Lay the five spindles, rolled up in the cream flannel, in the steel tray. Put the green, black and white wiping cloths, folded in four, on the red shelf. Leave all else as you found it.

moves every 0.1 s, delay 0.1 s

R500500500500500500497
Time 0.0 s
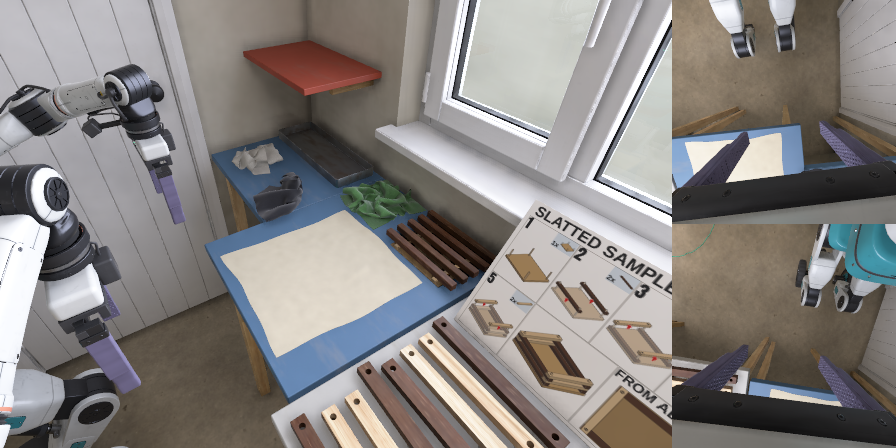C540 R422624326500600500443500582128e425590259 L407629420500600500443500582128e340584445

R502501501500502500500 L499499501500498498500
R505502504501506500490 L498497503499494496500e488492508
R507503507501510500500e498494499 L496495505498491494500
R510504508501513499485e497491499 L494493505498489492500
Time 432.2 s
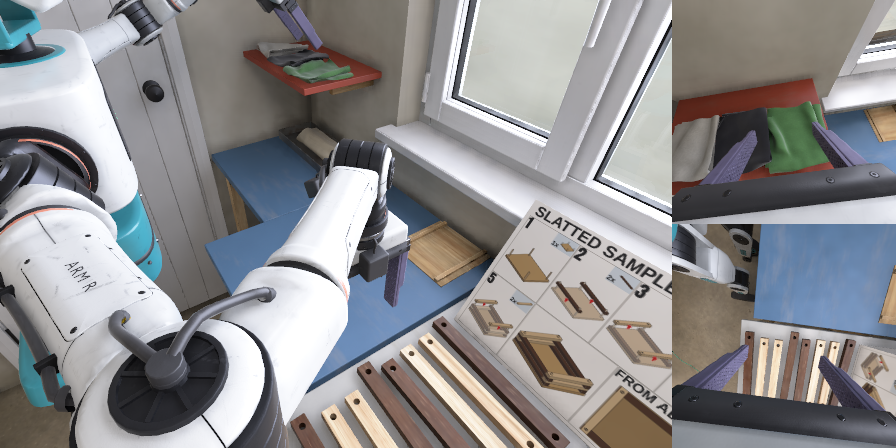C540 R508624339500600500585500553127e484551268 L480571531550581531553500415100e381552499

L474502476498500502512
L471502474498500503500
L472501474498500503506
L472503474498500503500
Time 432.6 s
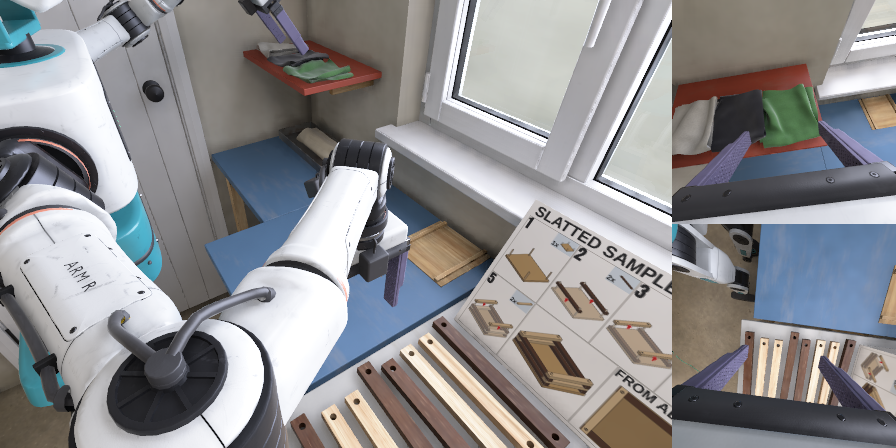C540 R508624339500600500585500553127e484551268 L469571521547583530553500415122e372553501

L473506475497500504500
L474510475497500504500
L475514474497500505500e484499500
Re500498500 L475515474497500505500
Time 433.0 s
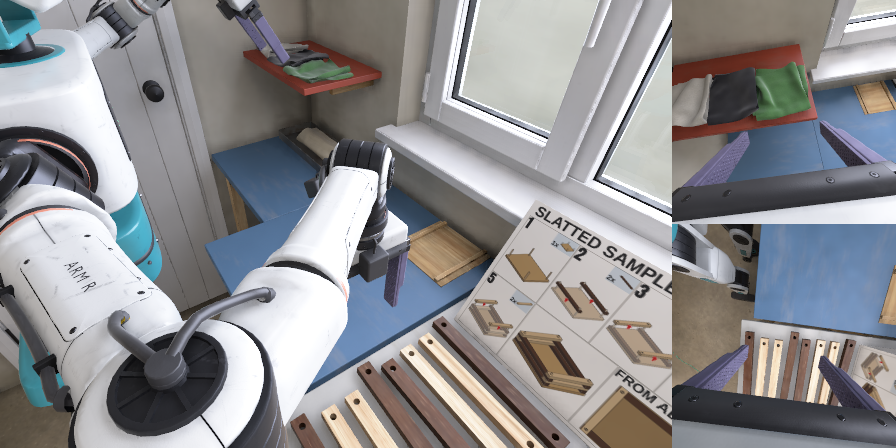C540 R508624339500600500585500553127e484551268 L458574510544586528553500415128e364554501

L475515474497500505500
L475516474496500505500
L477516475496500505500
L482512481
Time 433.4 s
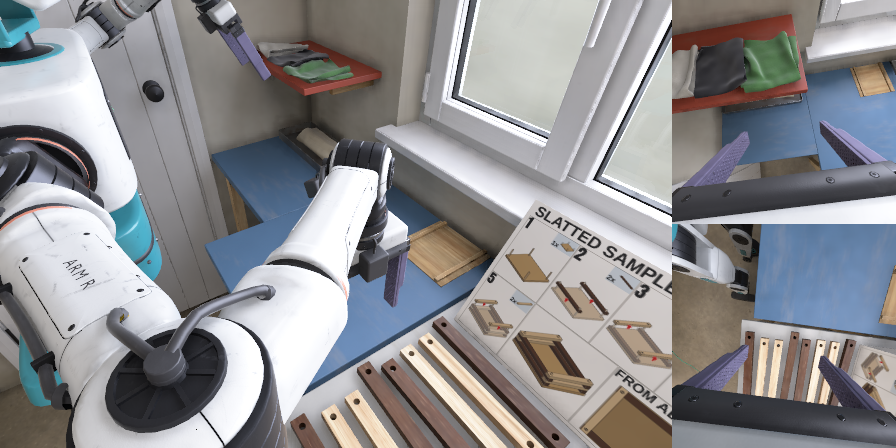C540 R508624339500600500585500553127e484550268 L447580498538589524554500416128e357554501

L488507487498501502500
L494503493
L499501498499500501500
hold
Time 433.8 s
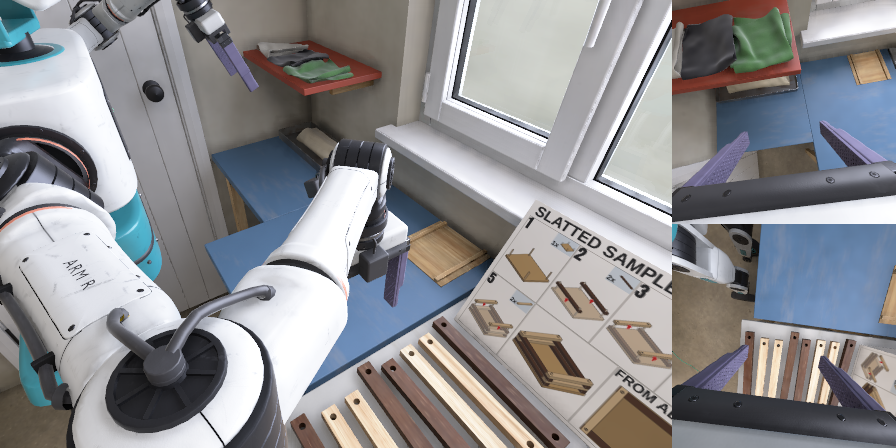C540 R508624339500600500585500553127e484550268 L441584492535591521553500415128e354555501

hold
hold
hold
hold
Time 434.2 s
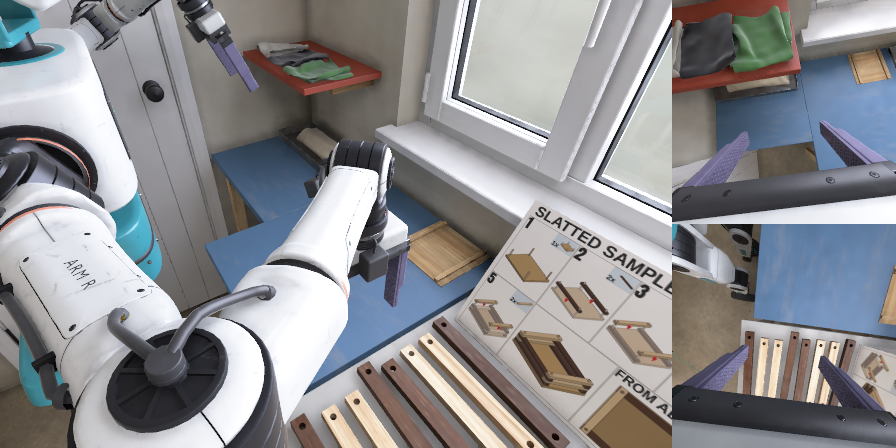C540 R508624339500600500585500553127e484550268 L441584492534591521553500415128e354555501

hold
hold
hold
hold
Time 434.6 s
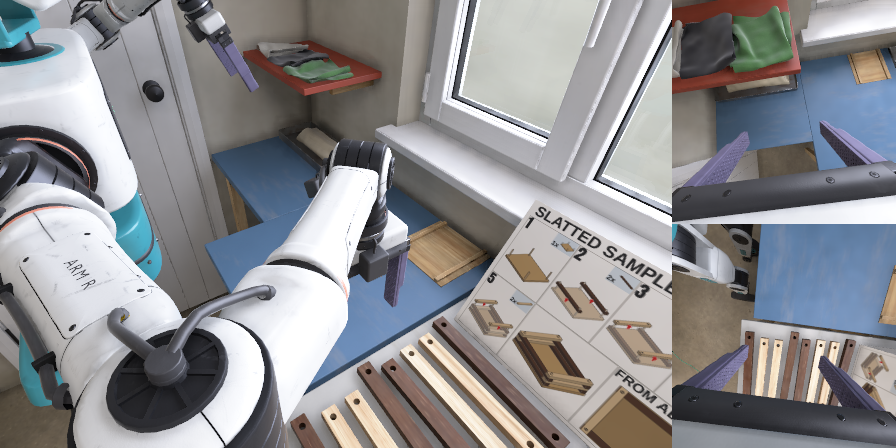C540 R508624339500600500585500553127e484550268 L441584492534591521553500415128e354554501

hold
hold
hold
hold
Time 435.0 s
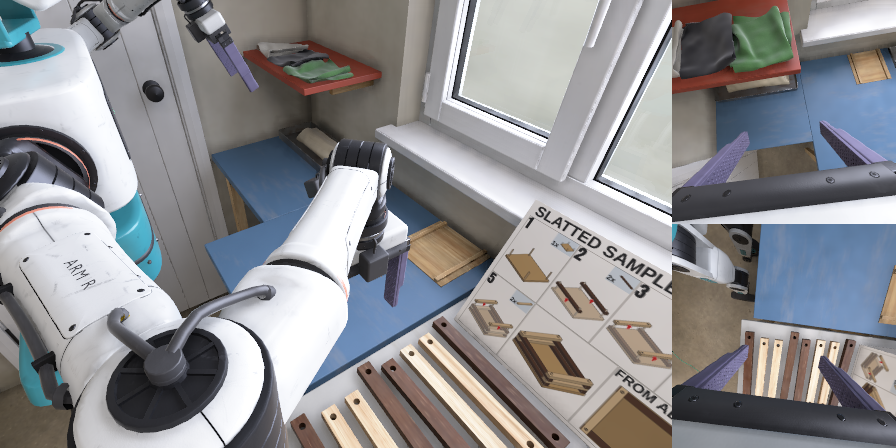C540 R508624339500600500585500553127e484550268 L441584492534591521553500415128e354554501

done
